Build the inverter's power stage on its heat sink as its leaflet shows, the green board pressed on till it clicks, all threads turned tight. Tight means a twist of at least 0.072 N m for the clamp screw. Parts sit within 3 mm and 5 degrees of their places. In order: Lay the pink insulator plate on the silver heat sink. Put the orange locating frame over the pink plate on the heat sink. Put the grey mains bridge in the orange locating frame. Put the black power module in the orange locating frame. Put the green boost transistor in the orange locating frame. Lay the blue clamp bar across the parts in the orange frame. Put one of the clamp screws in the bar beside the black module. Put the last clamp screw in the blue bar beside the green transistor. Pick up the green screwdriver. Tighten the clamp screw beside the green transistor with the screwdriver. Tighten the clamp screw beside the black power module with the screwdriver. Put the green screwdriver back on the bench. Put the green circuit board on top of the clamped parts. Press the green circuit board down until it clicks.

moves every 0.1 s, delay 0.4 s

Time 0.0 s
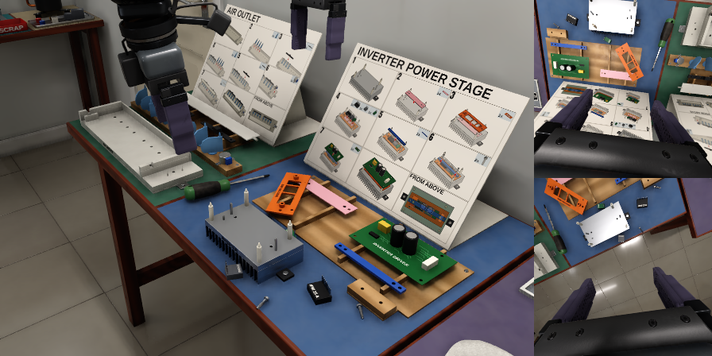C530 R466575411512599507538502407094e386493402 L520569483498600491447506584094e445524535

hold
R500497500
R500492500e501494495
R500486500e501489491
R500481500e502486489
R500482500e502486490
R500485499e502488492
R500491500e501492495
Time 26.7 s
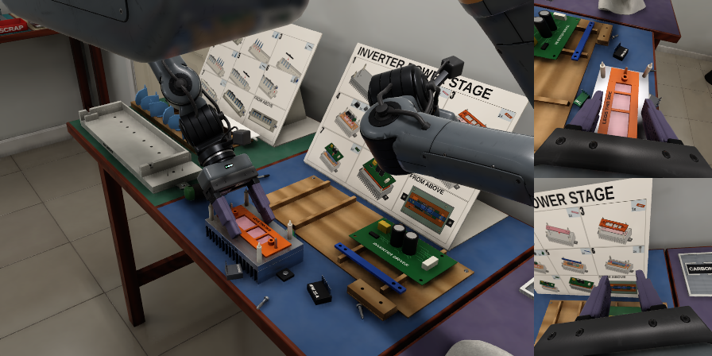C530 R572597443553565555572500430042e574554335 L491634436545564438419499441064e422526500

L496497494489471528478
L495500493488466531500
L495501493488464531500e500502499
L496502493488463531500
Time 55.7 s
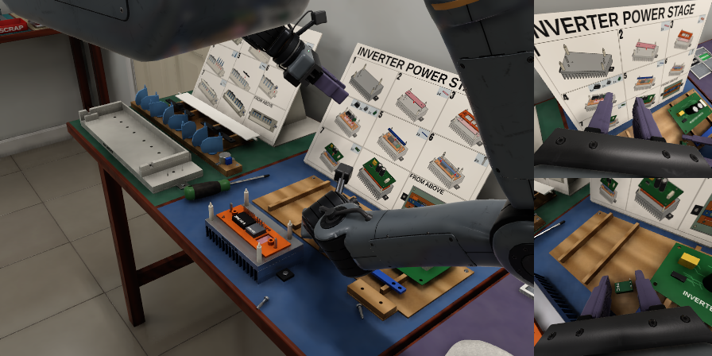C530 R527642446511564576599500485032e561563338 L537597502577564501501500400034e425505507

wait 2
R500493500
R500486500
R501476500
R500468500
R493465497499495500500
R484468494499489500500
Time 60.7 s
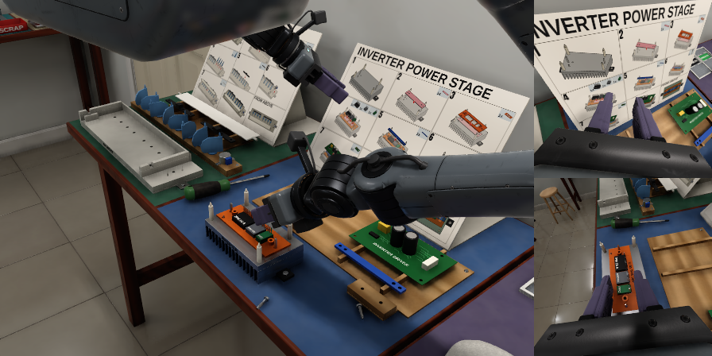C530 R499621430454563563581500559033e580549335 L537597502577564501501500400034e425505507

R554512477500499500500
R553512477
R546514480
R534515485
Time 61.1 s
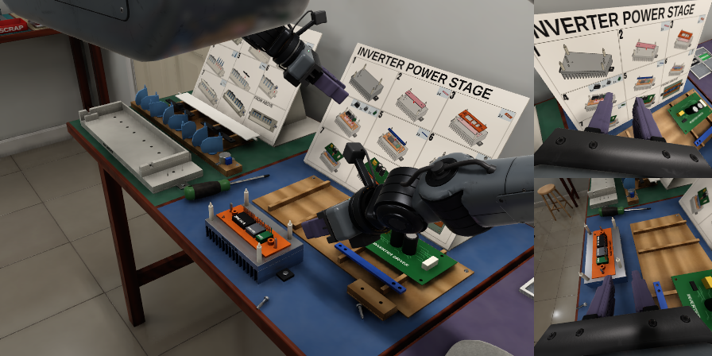C530 R517623422454563562581500559030e587538324 L537597502577564501501500400034e425505507

R520513492
R509510497
R502505499
hold
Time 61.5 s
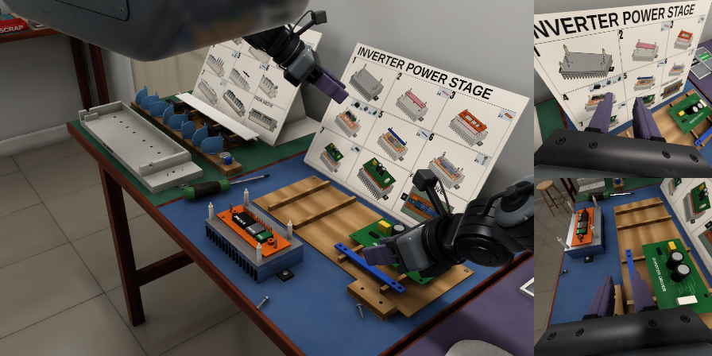C530 R543629410454563562580501560030e590531316 L537597502577564501501500400034e425505507

hold
hold
R500505500500500499500
R500511500
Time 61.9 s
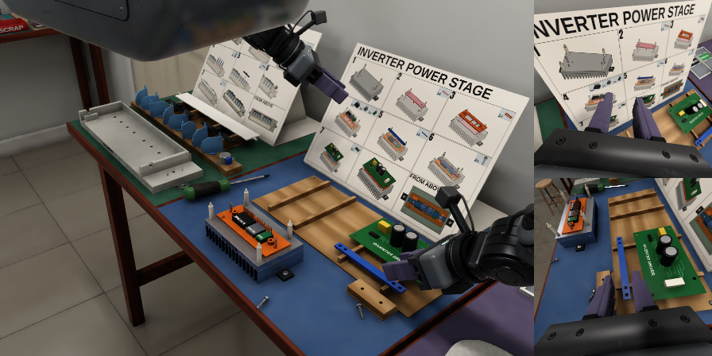C530 R548633408453563562580501560030e590531316 L537597502577564501501500400034e425505507

R500516500
R500517500499500500500
R500512500e499505508
R500507501
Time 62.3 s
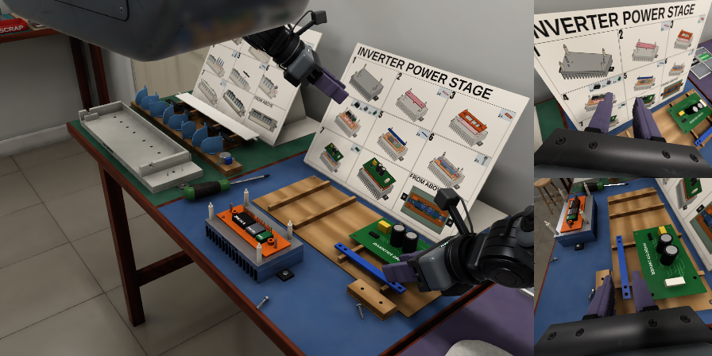C530 R549635408454564562580500560030e590531316 L537597502577564501501500400034e425505507

hold
hold
R500500499500500500470
hold
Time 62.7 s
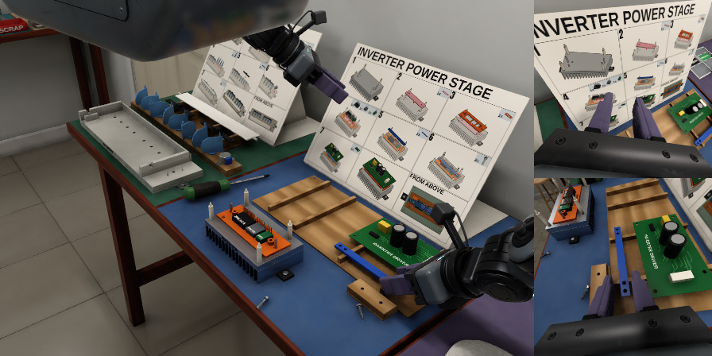C530 R548641408454564561580500560030e589535319 L537597502577564501501500400034e425505507

hold
hold
hold
hold
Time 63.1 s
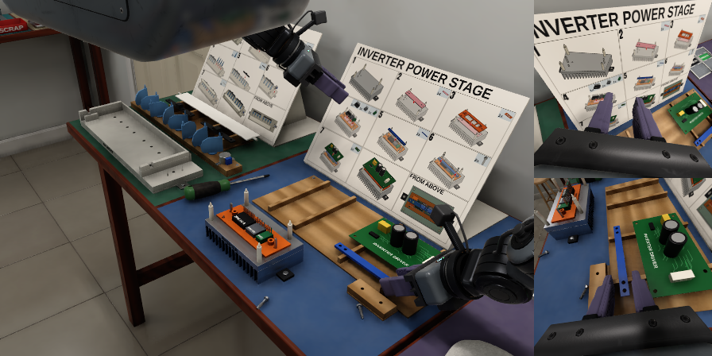C530 R548641408454564561580500560030e589535320 L537597502577564501501500400034e425505507

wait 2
R500493500
R500485501
R498475502
R492468503
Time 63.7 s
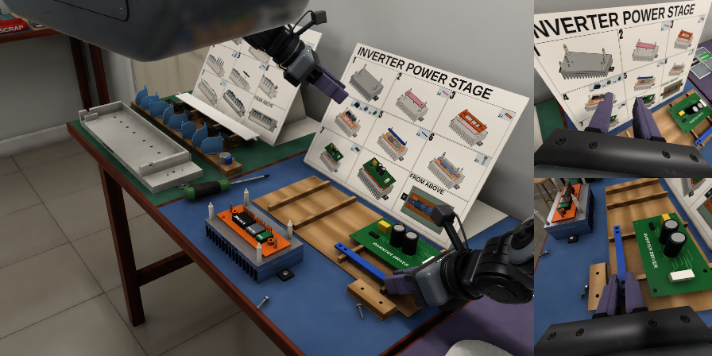C530 R548641408454564561580500560013e589535320 L537597502577564501501500400034e425505507

R479470507
R466477512
R453485518
R445491521
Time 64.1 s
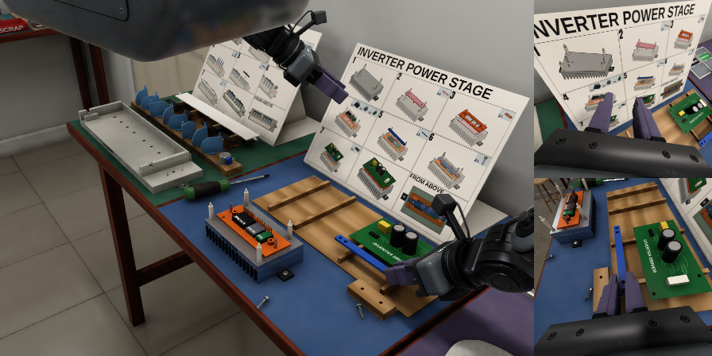C530 R548635408454564561580500560013e590532317 L537597502577564501501500400034e425505507

R442493522
R443493521
R447495520e486524527
R452498518
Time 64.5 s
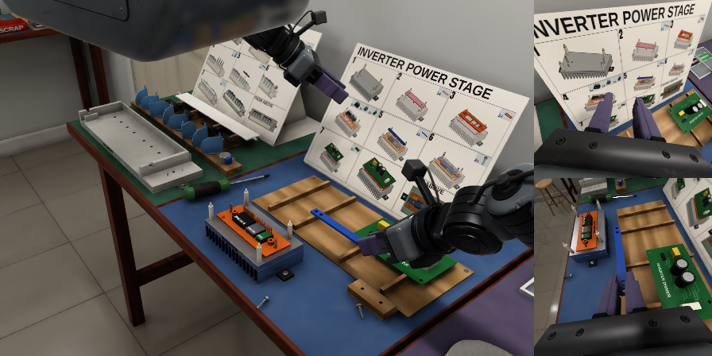C530 R534625413454565561580500560013e590532317 L537597502577564501501500400034e425505507

R465506513
R479513507
R491513502
R498511500
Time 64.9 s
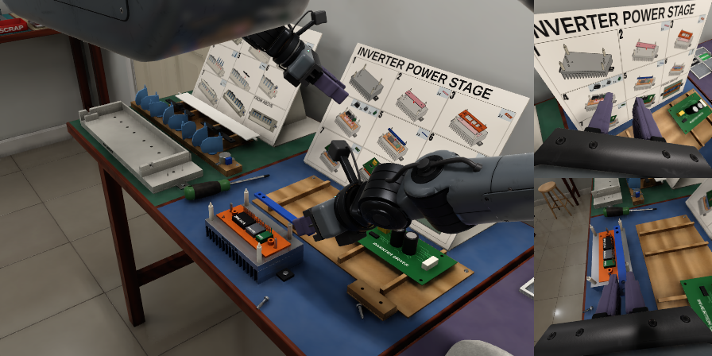C530 R509622423454564561580500560013e585543328 L537597502577564501501500400034e425505507

R501506500
hold
hold
R500501500
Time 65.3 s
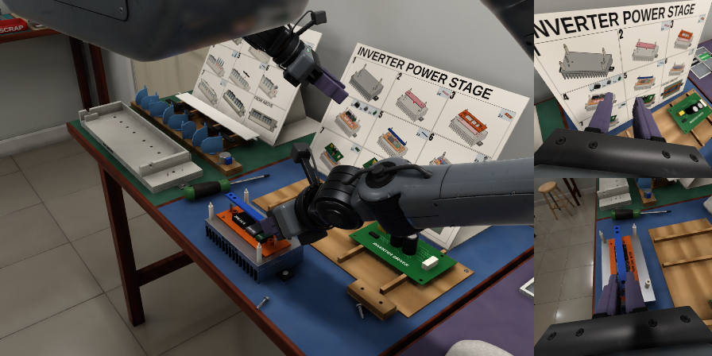C530 R498626427454564561580500560013e579550334 L537597502577564501501500400034e425505507

R500502500
R500505500
R500508500
R500508500
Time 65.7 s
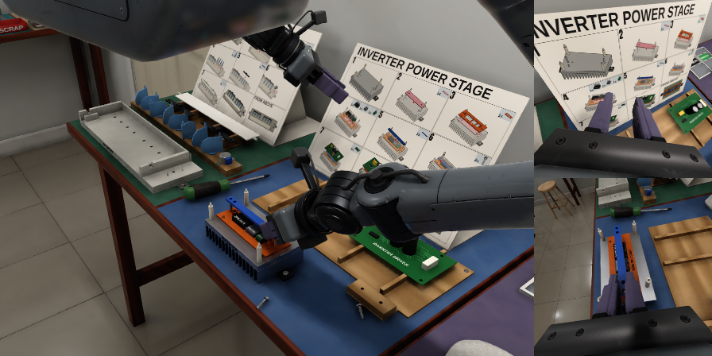C530 R499628427454564561580500560013e579550335 L537597502577564501501500400034e425505507

R500506500
R500504500
hold
hold
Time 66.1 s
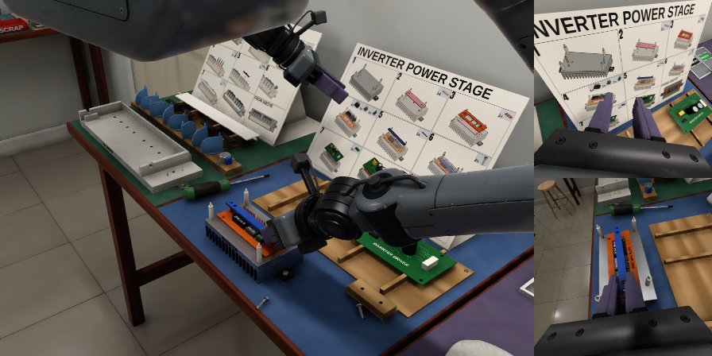C530 R499630427454564561580500560013e578551335 L537597502577564501501500400034e425505507

R500500500500500500510
R500500500500500500508
hold
hold
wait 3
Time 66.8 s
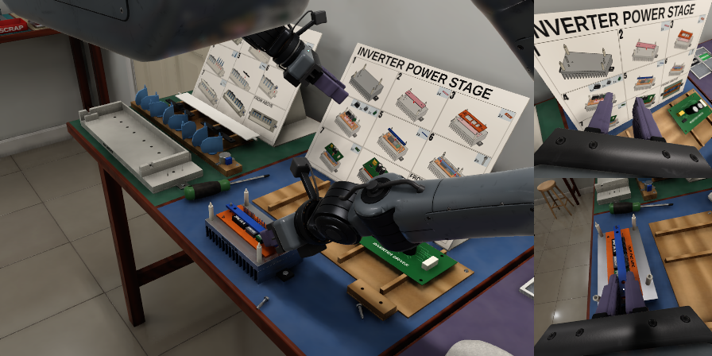C530 R499632427454564561580500560013e577551335 L537597502577564501501500400034e425505507

hold
R500494500
R501486500 L500500499
R507477500 L497502492498498502500
R515472501 L494506482496496505500
R529473501 L489510469494494508500
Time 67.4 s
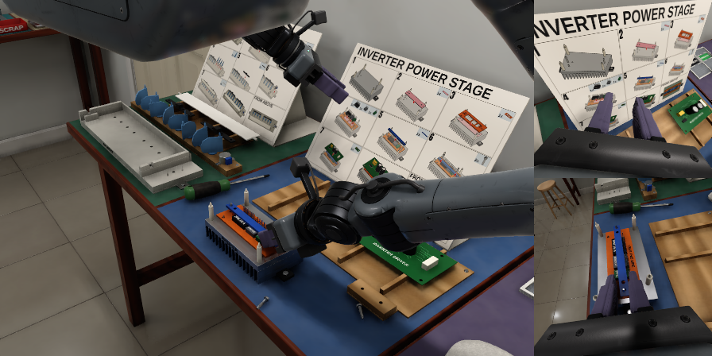C530 R499632427454564561580500560021e577551335 L537597502577564501501500400034e425505507

R542477502 L484514457492492511497
R551480502 L481516449491491513500e511504500
R555482502 L480516446491490514500e518505500
R557483502 L479516446491488514500e522508499
